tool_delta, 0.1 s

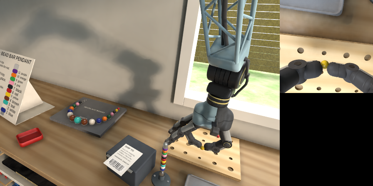R 225 418 440, -5 100 2, -93 -5 36, 6, tips 0 -18 158, 30 111 167, 0 11 160, -30 111 167. Camera 480, 2 44 90, 100 -3 0

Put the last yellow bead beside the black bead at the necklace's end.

R499503500500500500494t500501499i500500500m500497498r500500500
